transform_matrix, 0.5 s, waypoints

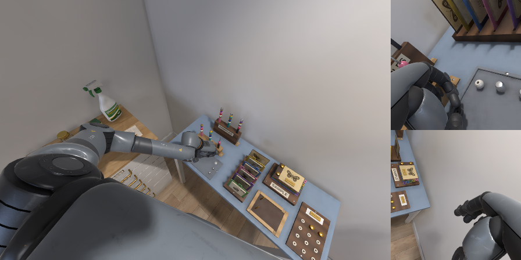R 253 -681 1361, -26 -12 -96, 93 24 -28, 96, tips 17 -13 122, 29 106 123, 6 107 125, -18 107 121. L 485 93 830, 1 1 -100, -63 77 0, 2, tips 17 -32 107, 25 -56 109, 6 -44 69, -13 -40 61. Base. Head 22 53. Camera 119 27 1558, 56 22 -80, 37 -93 0
right matrix: -0.259 0.931 -0.255 0.253 0.965 0.236 -0.117 -0.681 -0.049 -0.277 -0.960 1.361; gripper: 0.096; thumb: 0.017 -0.013 0.122; index: 0.029 0.106 0.123; middle: 0.006 0.107 0.125; ring: -0.018 0.107 0.121
left matrix: -0.774 -0.634 0.007 0.485 -0.633 0.774 0.006 0.093 -0.010 0.001 -1.000 0.830; gripper: 0.002; thumb: 0.017 -0.032 0.107; index: 0.025 -0.056 0.109; middle: 0.006 -0.044 0.069; ring: -0.013 -0.040 0.061
base: 0.000 0.000 0.000
head: 0.381 0.923

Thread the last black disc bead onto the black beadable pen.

right matrix: -0.259 0.931 -0.255 0.253 0.965 0.237 -0.117 -0.681 -0.049 -0.276 -0.960 1.362; index: 0.029 0.106 0.124
left matrix: -0.832 -0.555 0.007 0.497 -0.555 0.832 0.001 0.087 -0.006 -0.003 -1.000 0.935; gripper: 0.000; thumb: 0.017 -0.037 0.105; index: 0.025 -0.052 0.107; middle: 0.006 -0.044 0.066; ring: -0.013 -0.041 0.059
head: 0.380 0.922
